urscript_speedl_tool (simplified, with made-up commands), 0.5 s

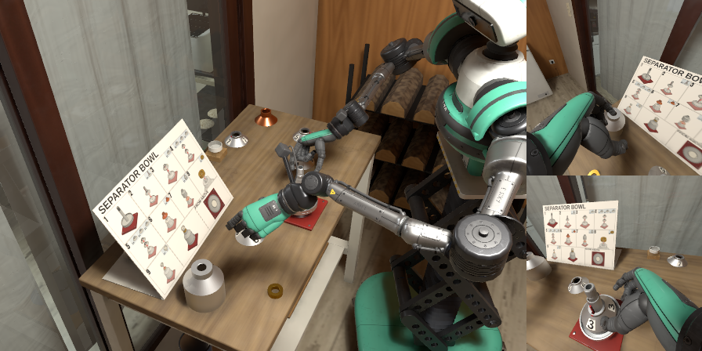R 107 917 1161, -26 76 -59, -92 0 40, 37, tips 15 11 125, 15 82 126, 6 44 74, -10 40 66, -22 39 60. L -61 811 837, -39 77 50, 78 0 62, 34, tips 15 -13 124, 15 -80 125, 6 -43 74, -10 -40 66, -22 -39 59. Base. Camera 1846, -1 63 78, 100 2 0

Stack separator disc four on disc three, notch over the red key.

right: speedl(in_tool([-0.161, 0.070, -0.136, -0.01, -0.06, 0.03]), a=5)
right: rq_move(155)
right: set_thumb([0.000, 0.000, 0.000])
right: set_index([0.000, 0.000, 0.000])
right: set_middle([0.000, 0.000, 0.000])
right: set_ring([0.000, 0.000, 0.000])
right: set_little([0.000, 0.000, 0.000])
left: speedl(in_tool([0.000, 0.000, 0.000, 0.00, 0.00, 0.00]), a=5)
left: rq_move(164)
left: set_thumb([0.000, 0.000, 0.000])
left: set_index([0.000, 0.000, 0.000])
left: set_middle([0.000, 0.000, 0.000])
left: set_ring([0.000, 0.000, 0.000])
left: set_little([0.000, 0.000, 0.000])
set_base([0.000, 0.000, 0.000])
